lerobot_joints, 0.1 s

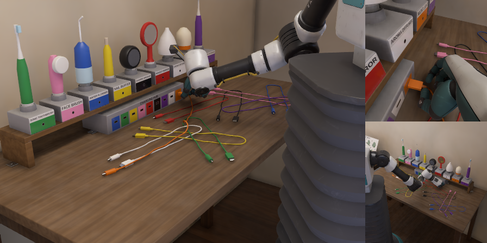R joints -4 41 68 -6 -71 144, 307 -687 22, 38 -33 -87, -65 -76 0, 4, tips 18 33 106, 18 61 108, 6 44 70, -10 40 65, -21 39 59. Torso joints 427. Base. Camera 447 792 533, -8 -92 -38, -100 9 -1
{"j1.pos": -3.8, "j2.pos": 40.8, "j3.pos": 68.1, "j4.pos": -5.6, "j5.pos": -70.6, "j6.pos": 143.8, "grip.pos": 4, "thumb_x.pos": 17.6, "thumb_y.pos": 33.5, "thumb_z.pos": 106.3, "index_x.pos": 18.1, "index_y.pos": 61.3, "index_z.pos": 107.7, "middle_x.pos": 6.4, "middle_y.pos": 43.7, "middle_z.pos": 69.7, "ring_x.pos": -9.8, "ring_y.pos": 40.4, "ring_z.pos": 64.8, "little_x.pos": -21.4, "little_y.pos": 39.2, "little_z.pos": 58.6, "t1.pos": 426.9, "forward.pos": 0.0, "left.pos": 0.0, "turn_left.pos": 0.0}

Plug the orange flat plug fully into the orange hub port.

{"j1.pos": -9.2, "j2.pos": 44.1, "j3.pos": 76.3, "j4.pos": -2.0, "j5.pos": -75.0, "j6.pos": 145.9, "grip.pos": 6, "thumb_x.pos": 18.5, "thumb_y.pos": 31.7, "thumb_z.pos": 106.7, "index_x.pos": 18.1, "index_y.pos": 61.1, "index_z.pos": 107.7, "middle_x.pos": 6.4, "middle_y.pos": 43.8, "middle_z.pos": 72.0, "ring_x.pos": -9.9, "ring_y.pos": 40.3, "ring_z.pos": 65.3, "little_x.pos": -21.0, "little_y.pos": 39.2, "little_z.pos": 59.1, "t1.pos": 426.9, "forward.pos": -0.1, "left.pos": 0.0, "turn_left.pos": 0.0}
